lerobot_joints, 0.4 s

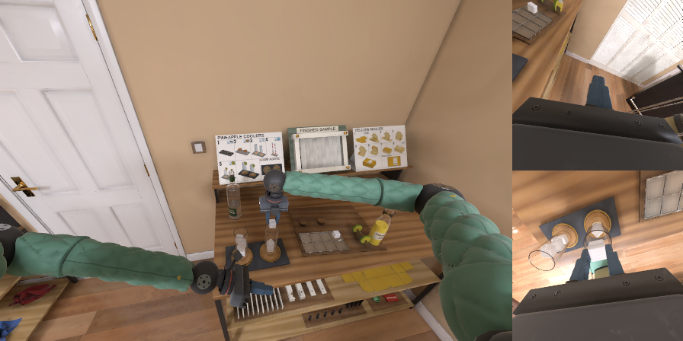R joints 70 53 -80 121 76 -91 76, 643 -207 234, 0 0 -100, -15 -99 0, 28. L joints 77 36 -118 130 -76 2 -28, 406 -122 191, -23 -91 -34, -94 12 31, 0. Torso joints 859. Base. Camera 153 -21 802, 83 -19 -52, -22 -97 0
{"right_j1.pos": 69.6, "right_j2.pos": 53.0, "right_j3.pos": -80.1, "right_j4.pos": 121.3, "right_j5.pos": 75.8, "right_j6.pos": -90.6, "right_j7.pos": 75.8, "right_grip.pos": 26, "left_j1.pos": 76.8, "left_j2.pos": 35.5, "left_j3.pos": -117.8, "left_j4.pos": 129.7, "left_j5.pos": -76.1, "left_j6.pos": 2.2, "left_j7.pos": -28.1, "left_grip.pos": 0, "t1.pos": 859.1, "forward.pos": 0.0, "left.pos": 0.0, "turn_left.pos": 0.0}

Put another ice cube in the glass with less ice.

{"right_j1.pos": 69.1, "right_j2.pos": 52.9, "right_j3.pos": -80.3, "right_j4.pos": 121.1, "right_j5.pos": 75.3, "right_j6.pos": -90.2, "right_j7.pos": 75.6, "right_grip.pos": 17, "left_j1.pos": 76.5, "left_j2.pos": 35.7, "left_j3.pos": -117.5, "left_j4.pos": 129.6, "left_j5.pos": -76.1, "left_j6.pos": 2.5, "left_j7.pos": -28.3, "left_grip.pos": 0, "t1.pos": 859.1, "forward.pos": 0.0, "left.pos": 0.0, "turn_left.pos": 0.0}
